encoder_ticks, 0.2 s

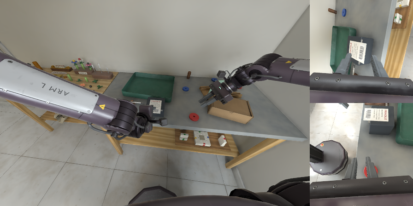R joints -25 119 13 98 -38 56 -132, 481 -310 171, 6 65 -76, 100 -8 1, 20. L joints 132 11 -128 128 -34 -35 90, 467 -47 142, 69 -40 -60, -61 12 -78, 48. Torso joints 660. Base. Camera 131 -10 554, 70 -10 -70, -13 -99 0
1760,3401,2191,3165,1613,2690,547,20,3548,2172,589,3507,1656,1645,3072,48,660,0,0,2048

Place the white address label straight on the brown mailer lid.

1755,3402,2192,3161,1616,2693,546,20,3546,2170,589,3503,1656,1647,3071,48,660,-4,3,2053
